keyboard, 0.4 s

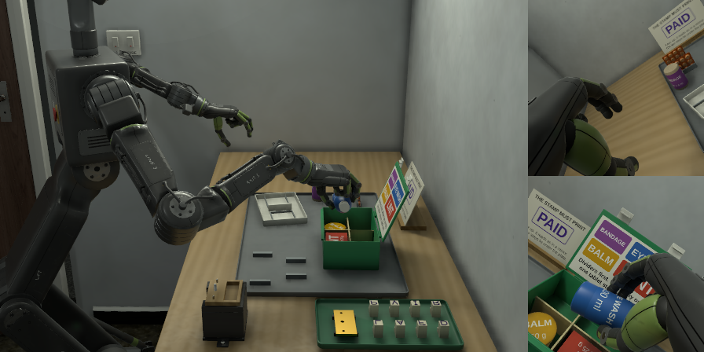R 184 625 1471, 34 91 23, 92 -38 14, 37, tips 15 20 124, 24 72 125, 7 71 125, -10 43 56, -22 42 51. L -92 602 1933, 42 91 2, -91 42 -5, 58, tips 15 -10 124, 24 -83 125, 6 -83 125, -10 -40 66, -21 -39 60. Base. Camera 778, -1 35 94, 100 2 0

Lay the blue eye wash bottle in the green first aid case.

R> d45 f23 s19 i11 e3 j2 x14 L> s1
